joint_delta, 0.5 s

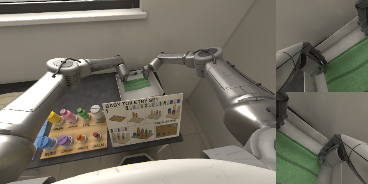R joints 73 36 -97 51 -103 28 -144, 791 -172 45, -1 0 -100, 99 15 -1, 0, tips 18 48 132, 23 65 136, 6 62 135, -11 57 132. L joints 78 18 -93 50 -126 51 -103, 763 14 45, 0 0 -100, -99 -15 0, 1, tips 18 -47 132, 27 -64 136, 7 -64 136, -12 -57 131. Torso joints 802. Base. Head -8 52. Camera 133 -11 693, 60 -8 -79, -14 -99 0

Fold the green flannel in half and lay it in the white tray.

R472456532400563491391500t503526486i498477490m500491495 L483468513406518462438499t503473486i495521491m499512495r500500500 B500500500
